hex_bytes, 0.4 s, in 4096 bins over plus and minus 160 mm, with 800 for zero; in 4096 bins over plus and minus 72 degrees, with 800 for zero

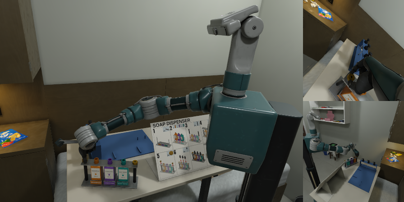R -294 607 768, -3 100 5, -31 -6 95, 9, tips 15 30 124, 20 62 126, 7 45 63, -10 43 56, -22 42 51. Base. Camera 741, 2 36 93, 100 -5 0

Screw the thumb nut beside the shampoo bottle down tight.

80380280A7F97F38C7FFF80A8047F38067F27F6800800800800800800800800800800800800
